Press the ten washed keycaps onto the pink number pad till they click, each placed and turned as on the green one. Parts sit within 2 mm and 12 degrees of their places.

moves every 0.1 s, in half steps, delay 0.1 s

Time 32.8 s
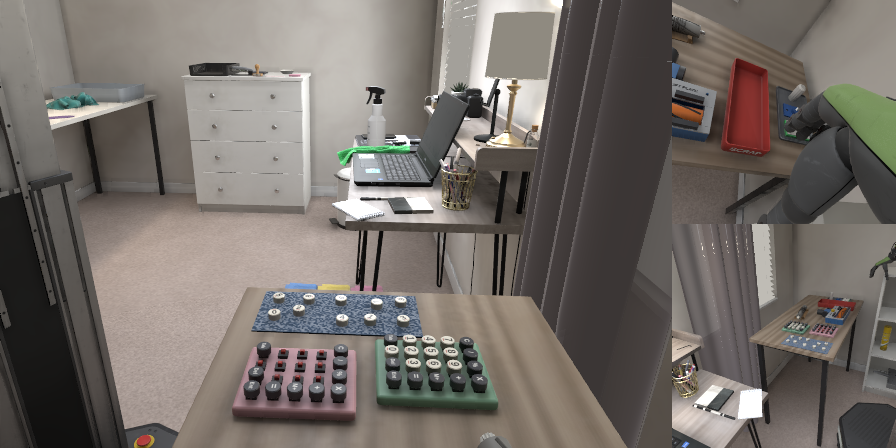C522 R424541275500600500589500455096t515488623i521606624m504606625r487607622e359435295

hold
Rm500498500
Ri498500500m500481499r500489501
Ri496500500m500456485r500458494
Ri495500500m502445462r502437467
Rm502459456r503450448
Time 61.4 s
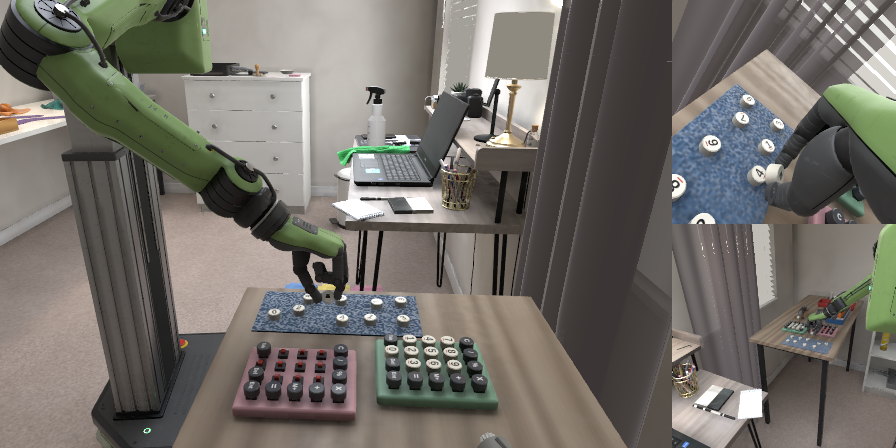C522 R497594413517599499599483498008t515529624i516560626m507544568r490542560e410503407

R494494517554534504500t502505499
R494498517553532501500
R497498516547528498500
R497498516544524497500
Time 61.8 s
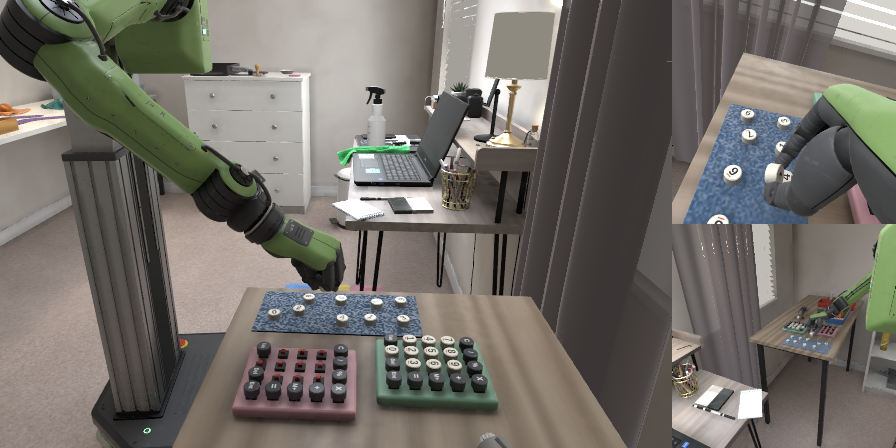C522 R496593418519592533595492468008t516529624i516560626m507544568r490542560e411500407

R497498512535518497500
R498498510528512496500
R499500506515506497500
hold
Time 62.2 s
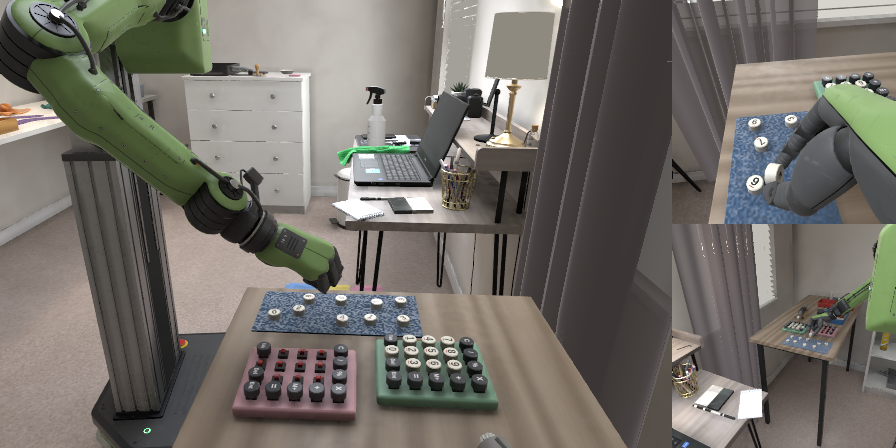C522 R496592421526581553590500456008t516529624i516560626m507544568r490542560e408505408

hold
R500502500500500500500
R500510500e500510500
R500526500e500526500
R500542500e500540500
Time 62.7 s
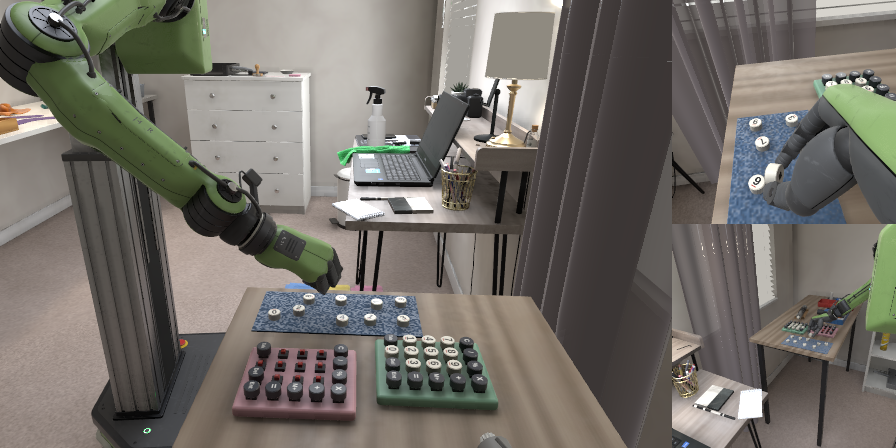C522 R496593421526581553590500456008t516529624i516560626m507544568r490542560e408506408

R502548500e498548502
R502544500e500546500
R502534500e502534498
R502518500e502516498
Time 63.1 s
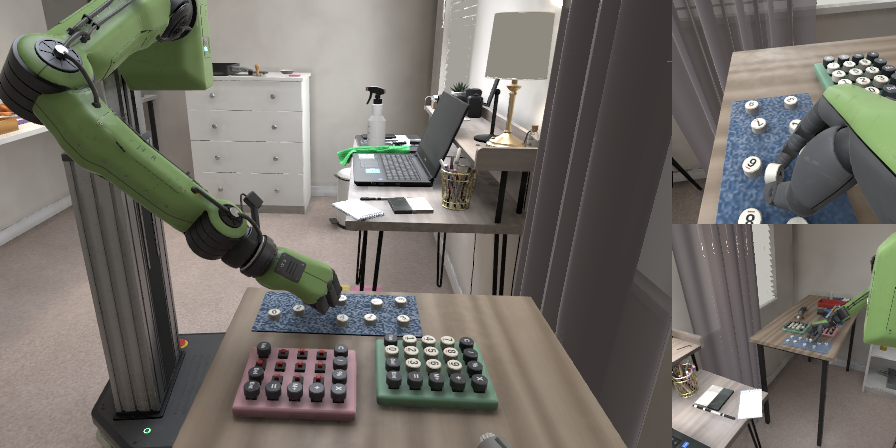C522 R496603421526581553590500456008t516529624i516560626m507544568r490542560e408517408

Rt499505499e500504500
hold
hold
hold
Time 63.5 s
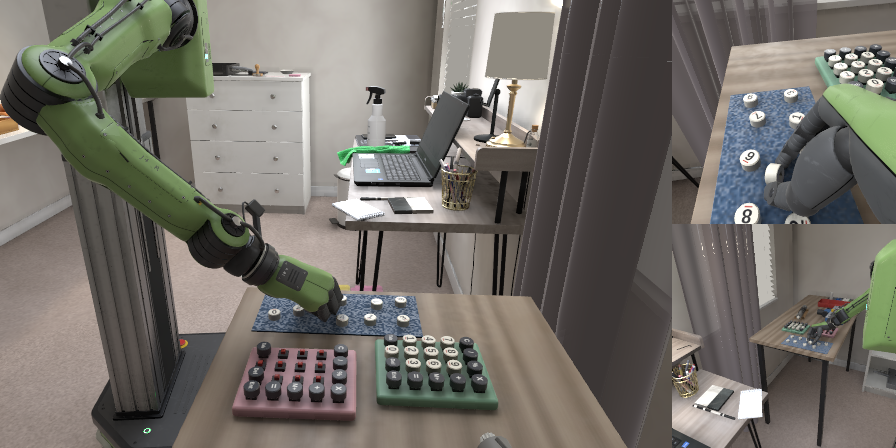C522 R496605421526581553590500456008t515529624i516560626m507544568r490542560e408518408

Rt501504499i500496499
Rt500502500i500498500
Rt500499500i500501500
Rt500498500i500502500
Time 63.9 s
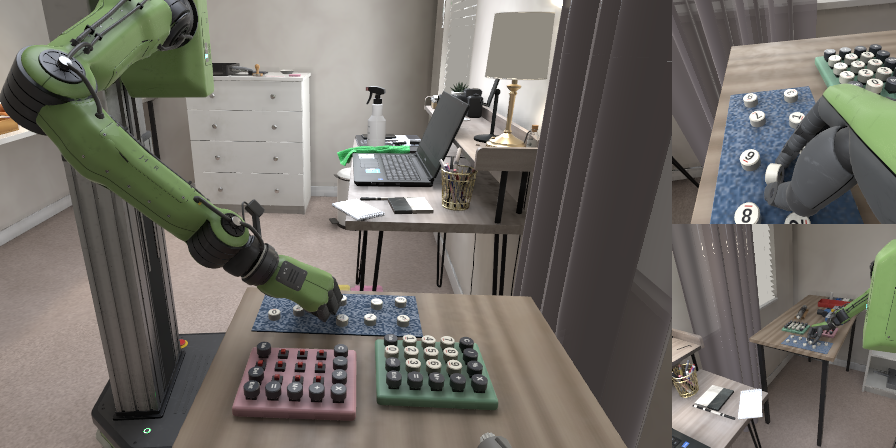C522 R496605421526581553590500456008t515529624i516561626m507544568r490542560e408518408

Rt500497500i500503500
Rt500496500i500504500
Rt500494500i500509500m500500502r500499502
Rt500497500m500499503r500499504
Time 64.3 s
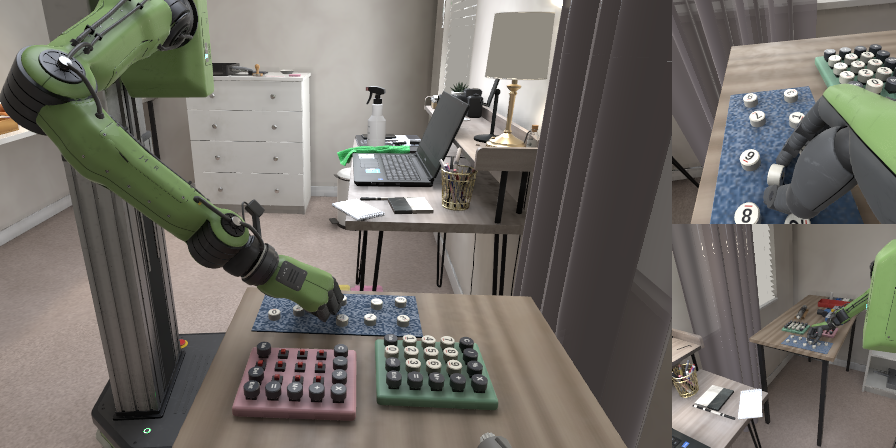C522 R496605421526581553590500456014t515525624i516565626m507544568r490542560e408518408

Rm500499504r500499505
Ri499501500m499500504
Rr500500502
hold
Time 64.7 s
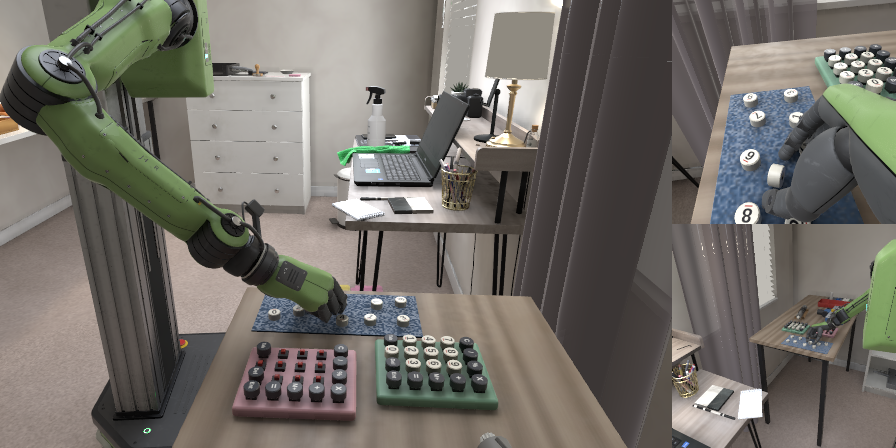C522 R496605421526581553590500456019t515523624i515571626m506543573r490540565e408518408

hold
R500496500
R500484500e500484500
R500468500e500468500
R498460502e500460500
